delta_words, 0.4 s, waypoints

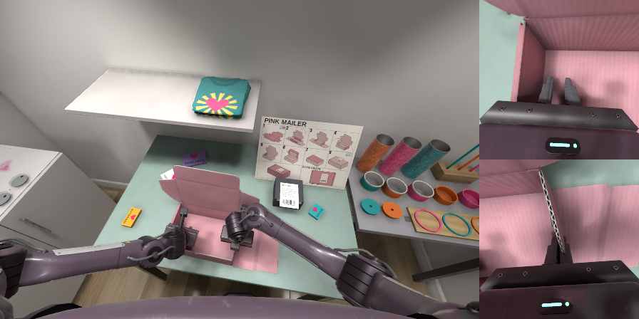R -8 819 236, 0 100 4, 98 1 -20, 3. L -214 810 290, -8 84 53, 96 21 -19, 20. Base. Camera 834, 0 78 62, 100 0 0

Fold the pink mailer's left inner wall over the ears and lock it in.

R right 4 down 13 near 2 tipaway 0 close 3 L right 4 up 31 away 2 tipnear 2 tipright 2 open 22 B500500500
